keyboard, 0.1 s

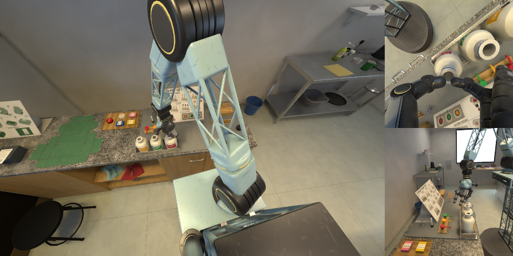R -164 766 489, 0 100 0, -84 0 54, 9, tips 0 -18 158, 30 110 169, 0 14 160, -30 110 168. Base. Camera 940, 0 81 58, 100 0 0

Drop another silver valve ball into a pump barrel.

> d1 r5 z13 middle 0 1 0 ring 0 1 -2
